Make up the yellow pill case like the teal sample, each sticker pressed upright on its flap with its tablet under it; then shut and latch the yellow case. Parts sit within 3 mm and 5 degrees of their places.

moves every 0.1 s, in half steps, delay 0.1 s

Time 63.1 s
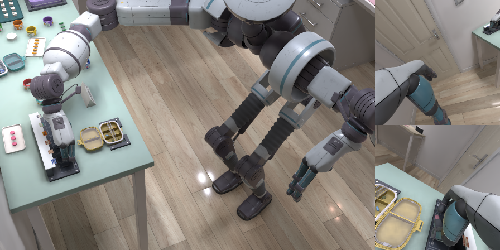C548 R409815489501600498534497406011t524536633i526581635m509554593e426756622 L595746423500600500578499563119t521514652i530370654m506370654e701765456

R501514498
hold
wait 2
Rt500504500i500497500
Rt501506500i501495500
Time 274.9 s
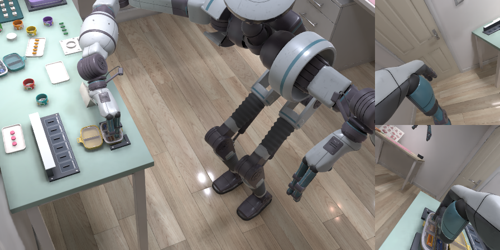C548 R446810512511595471535469412000t529555600i526560654m508554593e435755661 L596746423500600500578499563119t521514652i530370654m506370654e701765456

hold
R498494499
R493478496502500501500
R482466489508500502500
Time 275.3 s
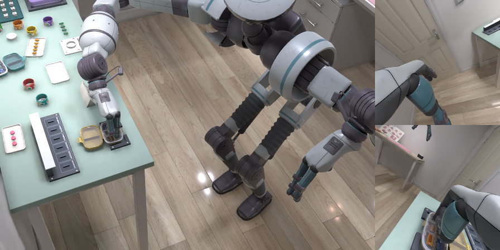C548 R446809511511595471535469412000t529555600i526560654m508554593e434754661 L595746423500600500578499563119t521514652i530370654m506370654e701765456

R474464481515500506500e482470458
R463468469524500511500e475458439
R454470463530500512500e472456420
R453472465530500512500e475460421
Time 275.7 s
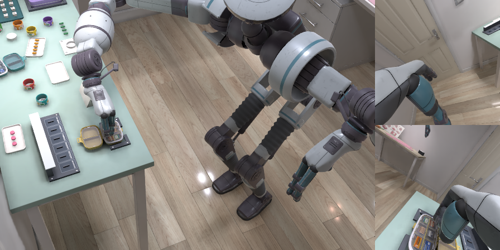C548 R440803508507598483536481409000t529555600i526560654m508554593e430747650 L595746423501600500578499563119t521514652i530370654m506370654e701765456

R460478471526500511500e481464425
R472484480518500509500
R483490487511500505500
R491496494
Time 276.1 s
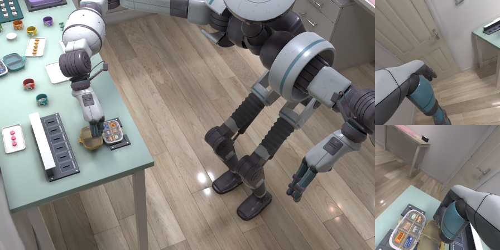C548 R432799503501600499537498407000t529555600i526560654m508554593e427742638 L595746423501600500578499563119t521514652i530370654m506370654e701765456

hold
hold
hold
Rt500500503i499503501
Rt499499519i497520505
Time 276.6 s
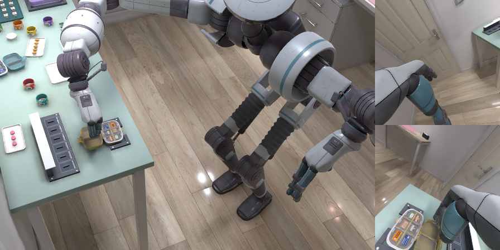C548 R432798502500600500537500407000t529555600i526560654m508554593e427742638 L595746423500600500578499563119t521514652i530370654m506370654e701765456

Rt496479545i496538505
Rt492445550i496559499
Rt494438534i499546497
Rt497453511i500533494
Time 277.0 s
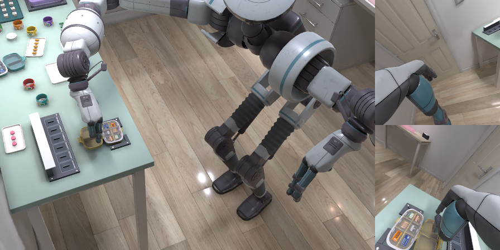C548 R432798502500600500537500407037t523523651i521608658m508554593e427742638 L595746423500600500578499563119t521514652i530370654m506370654e701765456

Rt499476498
hold
hold
hold
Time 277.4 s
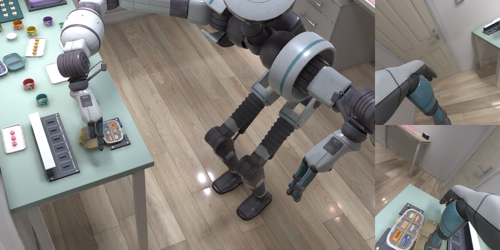C548 R432798502500600500537500407084t521488652i522629653m508554593e427742638 L595746423500600500578499563119t521514652i530370654m506370654e701765456

R498500501503500497500t500502501i500498501
R493502502504500491500
R485506502507500483500
R480510505511500474500
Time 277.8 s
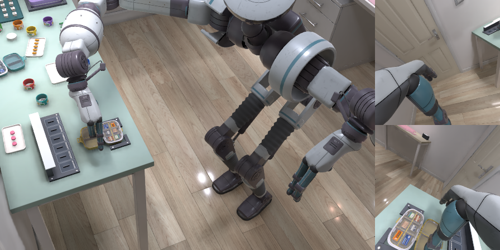C548 R431798503503600501537500407082t521488652i522628653m508554593e427742637 L595746423500600500578499563119t521514652i530370654m506370654e701765456

R474510505513500468500
R474512505513500466500e495516465
R474512505514500464500e494516459
R474510505516500465500
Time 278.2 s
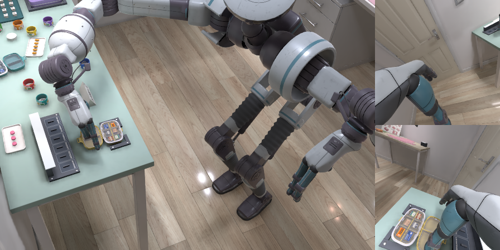C548 R427801504526596510537499407081t522489653i522627654m508554593e426747630 L595746423501600500578499563119t521514652i530370654m506370654e701765456

R473512507516500465500
R473514507516500465500
R474516505516500465500
R476516504513500466500
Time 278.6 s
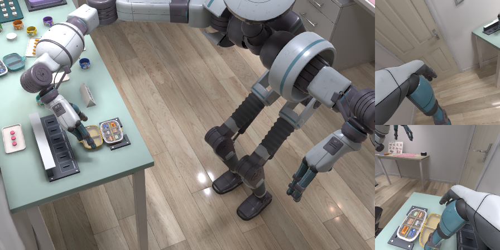C548 R423803506550585519537500407081t522489653i522627654m508554593e425752621 L595746423500600500578499563119t521514652i530370654m506370654e701765456

R482518504512500470500e500522454
R486520505511500476500
R491530504508500486500
R493538502
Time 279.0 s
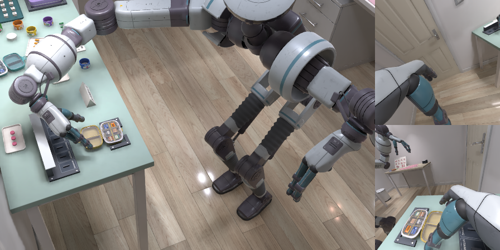C548 R420806507565571525537499407081t522489653i522627654m508554593e425757613 L595746423500600500578499563119t521514652i530370654m506370654e701765456

R496538501
R498532501
R500520500
hold
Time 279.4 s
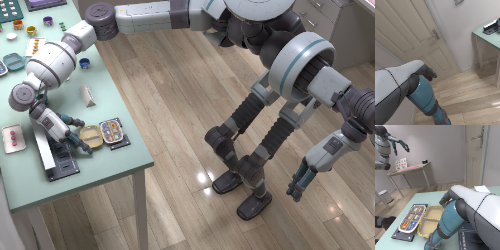C548 R419813508566570526537500407081t522489653i522627654m508554593e426761612 L595746423500600500578499563119t521514652i530370654m506370654e701765456

hold
hold
Rt500504500i500493501
Rt500508500i500491501
Rt500511501
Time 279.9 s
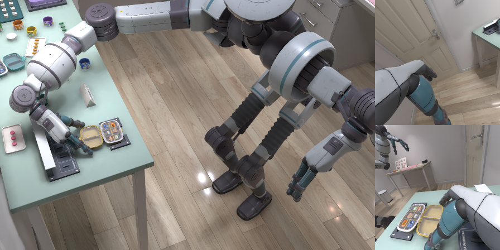C548 R419813508566571526537500407078t522490653i522623654m508554593e426761612 L595746423500600500578499563119t521514652i530370654m506370654e701765456

Rt500510501i500495500
Rt500496500i500498501
Rt500496499i500492501m501500497
R500498500499500502500m501499496
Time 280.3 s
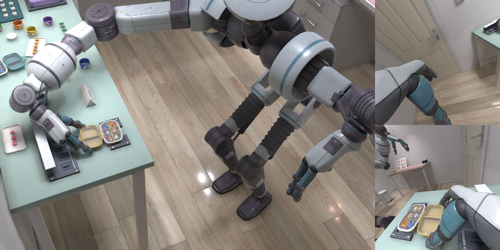C548 R419813508566571526537500407071t521495654i522619655m508554593e426761612 L595746423500600500578499563119t521514652i530370654m506370654e701765456

R502494501496500507500t500503501
R503488503494500515500t500505501m500500496e497476526
R505480505489500524500m500500496
R507476504487500532500i500496501m500500496
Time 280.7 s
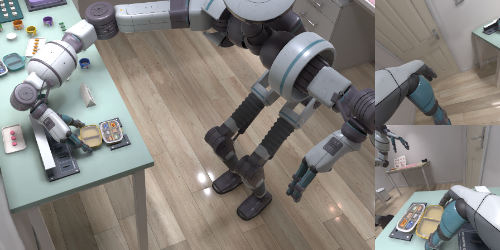C548 R419812508561576524537500407070t521494654i521616655m509553588e425757617 L595746423501600501578499563119t521514652i530370654m506370654e701765456

R509474504486500536500m500500497
R512474503484500537500i500494501m500501498
R513474506484500537500m500501498e503466559
R515476506484500537500e504466555
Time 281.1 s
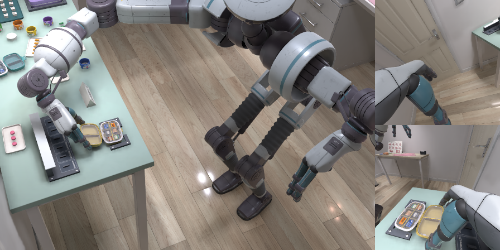C548 R420808508539591516537500407070t521494654i521616655m509554584e426751628 L595746423500600501578499563119t521514652i530370654m506370654e701765456

R514476508484500537500e507468558
R516478508484500537500
R518478509484500537500
R521482508484500537500
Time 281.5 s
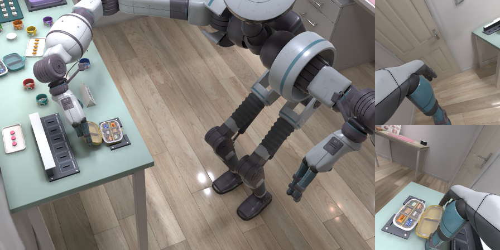C548 R422803509514599505537500407071t522494654i521616655m509554583e427745639 L595746423500600501578499563119t521514652i530370654m506370654e701765456

R520484509486500538500
R522484510486500538500
R524488511484500535500e513482545
R524490511484498535500t498504501i501496501
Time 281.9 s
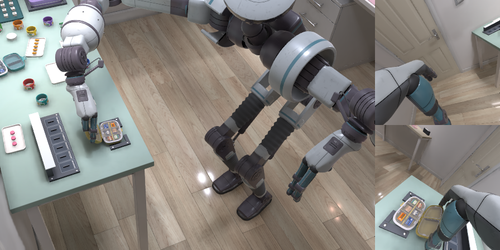C548 R425800510487599495537500407071t522494654i521616655m509554583e430742649 L595746423500600501578499563119t521514652i530370654m506370654e701765456

R524492511486498538500
R524494511486500538500
R526496511484500537500
R526498511484500537500
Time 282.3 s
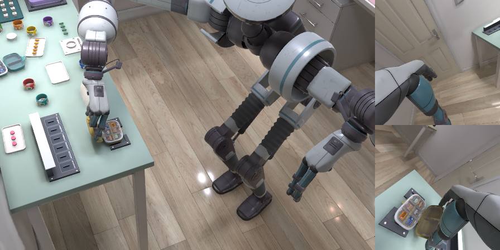C548 R429798512462591485537500407070t520495654i521616655m509554583e432741657 L595746423500600501578499563119t521514652i530370654m506370654e701765456

R526500511486500538500
R526504511486500538500t501503500i501495500
R524506511486498538500
R524508511486498538500
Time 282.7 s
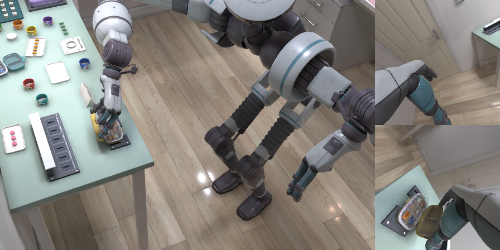C548 R434797513440576476537500407070t520495654i521616655m509554583e434746662 L595746423500600501578499563119t521514652i530370654m506370654e701765456

R522508510486500536500
R522510510487500532500e505528512
R522510510490500522500e505518505
R526512511495500511500e503514505
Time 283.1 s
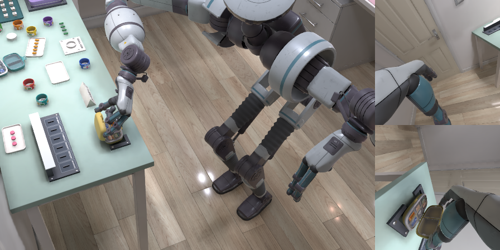C548 R438798515424558470537500407070t521495653i522616654m509554583e435751664 L595746423500600500578499563119t521514652i530370654m506370654e701765456

R528514512499500502500
R526518511503500495500
R524522511504500491500t500504501i500494501
R522528510504500491500
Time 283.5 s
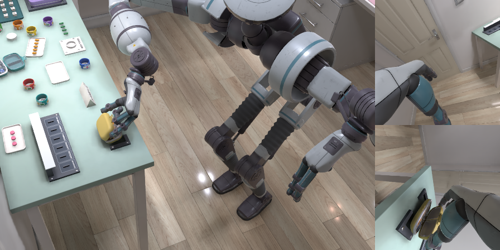C548 R443801517424558470537500407069t521495654i522615655m509554583e436753664 L595746423500600500578499563119t521514652i530370654m506370654e701765456

R518532509504500491500
R513532506504500493500
R509530504504500493500
R503522503502500494500
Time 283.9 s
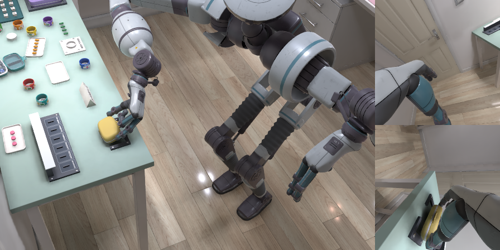C548 R447807519427562471537500407067t521497654i522614655m509554583e436755664 L595746423500600500578499563119t521514652i530370654m506370654e701765456

R501512502501500496500
Rt501502500
hold
hold
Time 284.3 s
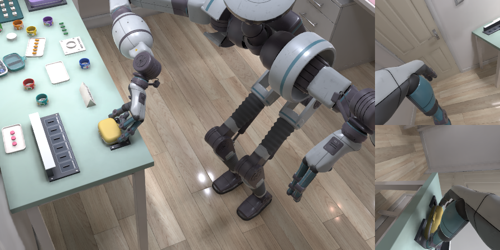C548 R448809519429564471537500407068t520497654i521615655m509554583e436756664 L595746423500600500578499563119t521514652i530370654m506370654e701765456

Rt501501500i500497500
Rt500500501i500500501
Rt500499500i500501500
hold
Rt500499500i501500500
